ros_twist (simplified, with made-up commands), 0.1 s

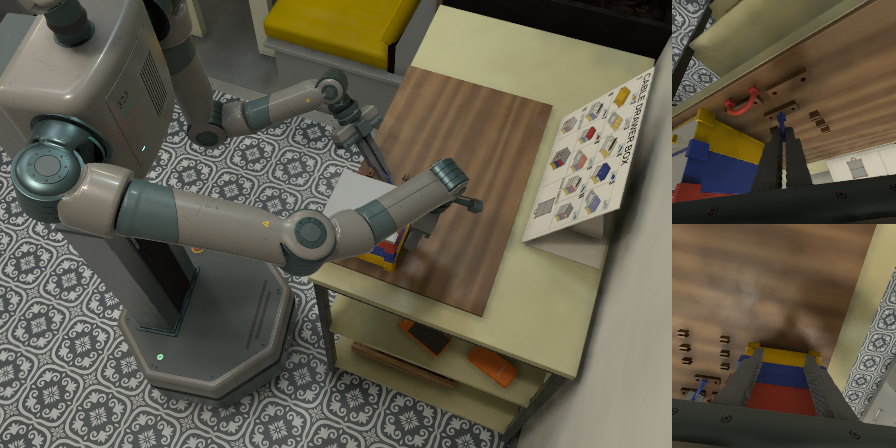R 661 40 100, -20 3 -98, -19 -98 0, 60. L 557 220 61, 56 -38 -73, 57 82 1, 6. Base. Camera 684 -700 1439, -14 47 -87, 98 20 -4

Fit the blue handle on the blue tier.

right_twist: {linear: {x: 0.000, y: 0.000, z: 0.000}, angular: {x: 0.00, y: 0.00, z: 0.00}}
right_gripper: {position: 0.060}
left_twist: {linear: {x: -0.077, y: 0.019, z: 0.057}, angular: {x: 0.21, y: -0.52, z: -0.34}}
left_gripper: {position: 0.000}
cmd_vel: {linear: {x: 0.000, y: 0.000}, angular: {z: 0.00}}
